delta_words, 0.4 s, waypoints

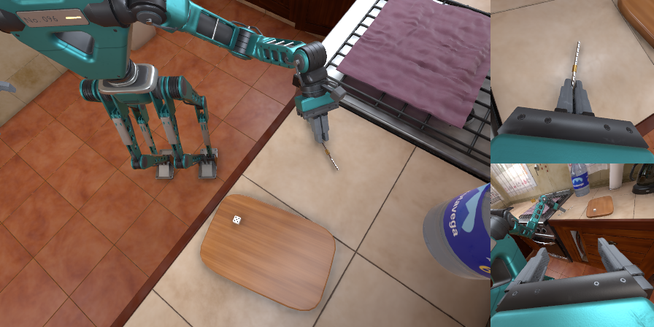R -550 433 317, 94 34 -6, -11 13 -99, 94. L 165 648 341, 22 77 -60, -94 0 -34, 8. Camera 667, -6 92 38, 100 7 0

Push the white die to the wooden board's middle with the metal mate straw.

L right 0 close 8
